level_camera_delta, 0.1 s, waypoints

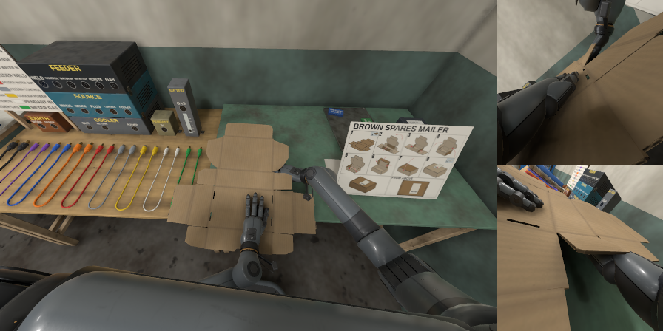R 147 710 443, -21 96 16, -76 -27 59, 27, tips 59 103 74, 33 140 100, 6 153 101, -22 144 97. L 32 733 273, 6 78 62, -7 63 -78, 29, tips 54 -104 74, 33 -144 95, 6 -154 99, -22 -145 95. Base. Camera 1462, 0 80 60, 100 0 0

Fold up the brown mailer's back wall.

R495478483500500500501t500500500i500503497r500500500 L499509488474500503499t503501500i500502501m500500502r500502501 B500500500
